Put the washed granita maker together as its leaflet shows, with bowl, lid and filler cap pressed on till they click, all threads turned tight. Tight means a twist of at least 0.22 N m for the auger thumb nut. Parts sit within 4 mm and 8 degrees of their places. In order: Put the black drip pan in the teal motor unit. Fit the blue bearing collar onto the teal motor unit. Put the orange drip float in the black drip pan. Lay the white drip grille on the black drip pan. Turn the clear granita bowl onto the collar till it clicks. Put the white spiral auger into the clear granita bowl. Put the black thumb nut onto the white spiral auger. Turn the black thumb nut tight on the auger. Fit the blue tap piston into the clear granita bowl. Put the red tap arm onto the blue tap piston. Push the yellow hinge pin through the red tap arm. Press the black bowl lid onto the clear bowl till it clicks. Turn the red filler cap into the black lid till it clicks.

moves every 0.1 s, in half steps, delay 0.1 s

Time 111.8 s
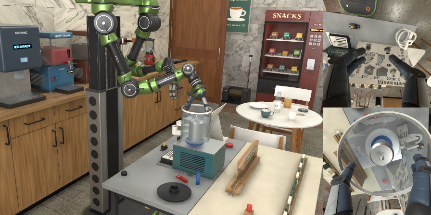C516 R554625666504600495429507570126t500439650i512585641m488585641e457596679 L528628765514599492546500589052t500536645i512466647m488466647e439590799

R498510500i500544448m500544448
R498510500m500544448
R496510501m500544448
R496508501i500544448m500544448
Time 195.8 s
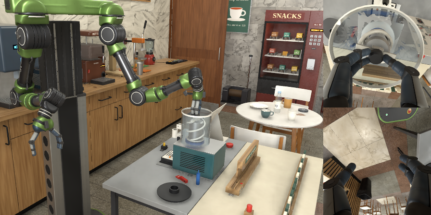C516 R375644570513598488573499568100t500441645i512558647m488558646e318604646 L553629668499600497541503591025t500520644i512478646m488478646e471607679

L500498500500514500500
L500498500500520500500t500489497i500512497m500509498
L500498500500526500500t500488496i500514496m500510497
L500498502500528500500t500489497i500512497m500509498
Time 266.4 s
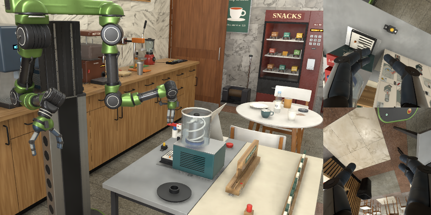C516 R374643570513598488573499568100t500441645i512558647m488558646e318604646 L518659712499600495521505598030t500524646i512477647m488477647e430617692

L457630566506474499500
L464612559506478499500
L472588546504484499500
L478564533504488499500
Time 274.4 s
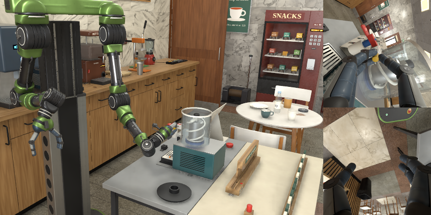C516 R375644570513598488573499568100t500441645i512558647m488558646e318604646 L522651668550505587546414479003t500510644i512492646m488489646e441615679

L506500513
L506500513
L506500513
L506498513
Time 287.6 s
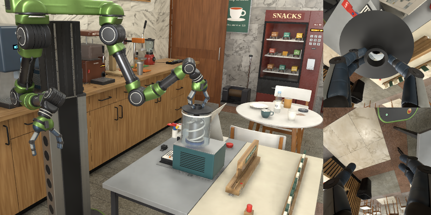C516 R375643570512598488573499568100t500441645i512558647m488558646e318604646 L554616668498600499597503526043t500530644i512470646m488470646e469609683

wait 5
L496500501
L496504501
L496508501t500476493m500523493
L496510499
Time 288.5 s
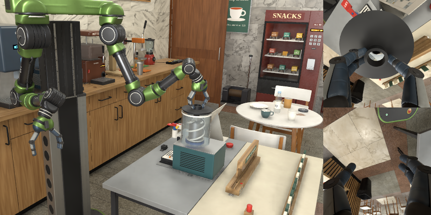C516 R375643570512598488573499568100t500441645i512558647m488558646e318604646 L553617668498600499597502526043t500530644i512470646m488470646e468609683

L498512500
L498512500
L498516502
L498520502
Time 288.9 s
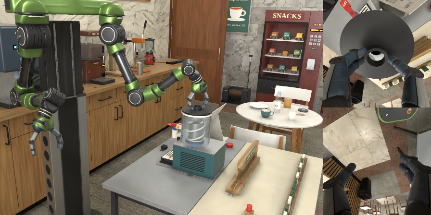C516 R374643570513598488573499568100t500441645i512558647m488558646e318604646 L553618668499600499597501526043t500530644i512470646m488470646e467609683

L498522502
L498526502499500504500
L498530502
L498534502t500475491i500521494m500522494
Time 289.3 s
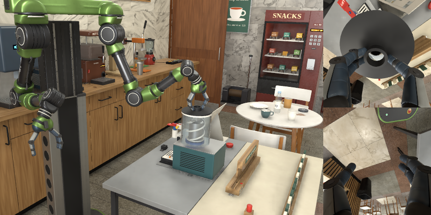C516 R374644570513598488573499568100t500441645i512558647m488558646e318604646 L553619668501600499597499526043t500529644i512469646m488469646e466610683

L500538502
L500542502
L500546502
L506502501500500500500
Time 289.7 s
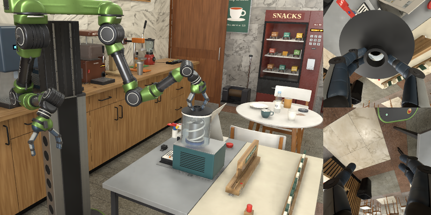C516 R374644570513598488573499568100t500441645i512558647m488558646e318604646 L553619668502600499597498526043t500529643i512469646m488469646e465610683

hold
hold
hold
Lt500477493i500523494m500524494
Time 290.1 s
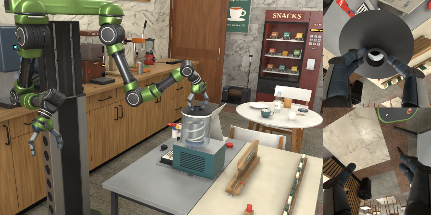C516 R374644570513598488573499568100t500441645i512558647m488558646e318604646 L554619668502600499597498526043t500528643i512468646m488468646e465610683

hold
L502506500
L502510500
L502514500
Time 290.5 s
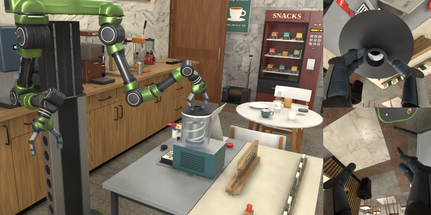C516 R374643570513598488573499568100t500441645i512558647m488558646e318604646 L554619668502600499597498525043t500528643i512468646m488468646e466610683

L502520500500500502500
L502524500
L502528500
L502534500499500504500
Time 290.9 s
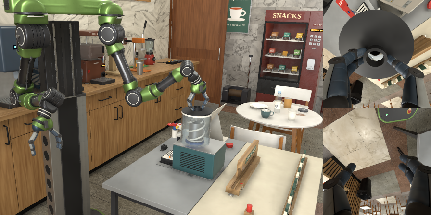C516 R374643570513598488573499568100t500441645i512558647m488558646e318604646 L554619668503600499597498525043t500528643i512468646m488468646e465610683

L502538500
L502542500499500506500
L502548500
L502552500
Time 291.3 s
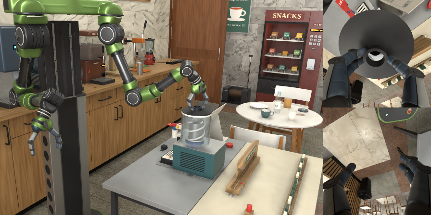C516 R373644570513598488573499568100t500441645i512558647m488558646e318604646 L554619668503600499597498525043t500528643i512468646m488468646e466610683

L502556500
L508504501499500504500
hold
hold
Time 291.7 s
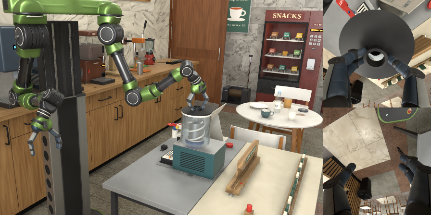C516 R373644570513598488573499568100t500441645i512558647m488558646e318604646 L554619668502600499597498525043t500529643i512469646m488469646e466610683

hold
hold
hold
L502506500499500504500
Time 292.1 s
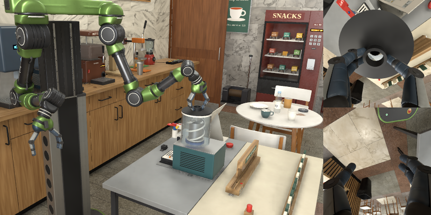C516 R374643570513598487573499568100t500441645i512558647m488558646e318604646 L554619668501600499597499525043t500527643i512468646m488467647e466610683

L502508500
L504508501
L502508500
L500506500
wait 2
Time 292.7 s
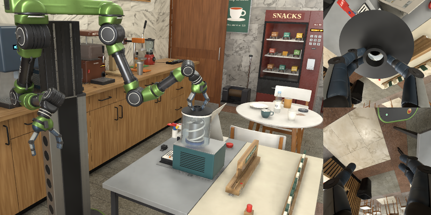C516 R374643570513598488573499568100t500441645i512558647m488558646e318604646 L554619668501600499597500525043t500527643i512468646m488467647e467609683

L500504502
L502502500
L502504500
L500504500
L498506500
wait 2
L500506500
L500504498
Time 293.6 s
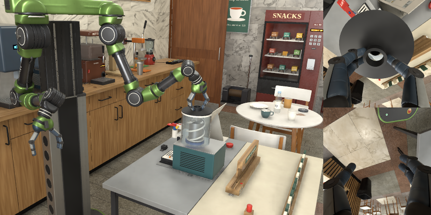C516 R374643570513598488573499568100t500441645i512558647m488558646e318604646 L554619668501600499597500525043t500528643i512468646m488468647e466610683

L498502498
L498500500
L498500502
hold
L500498502
L500500502
L497502504
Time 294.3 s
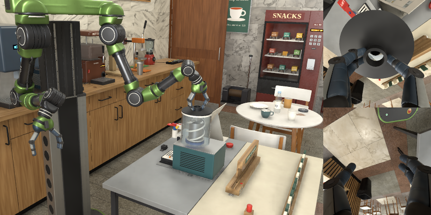C516 R375643570513598488573499568100t500441645i512558647m488558646e318604646 L554619668500600499597500525043t500528643i512468646m488468647e466610683

L497504504
L499504504
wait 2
L501502506
R500500502
L503500507
L503498505
